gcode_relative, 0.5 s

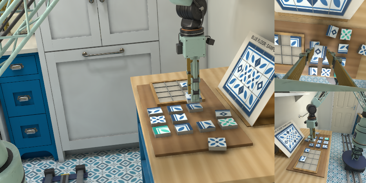R 743 432 104, 0 0 -100, -6 -100 0, 57. Camera 420 -867 667, 7 92 -38, 99 -11 -8

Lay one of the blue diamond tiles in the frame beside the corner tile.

G91 G1 X-21.2 Y98.6 Z-0.4 A-0.2 B0.2 C1.5 S53.4
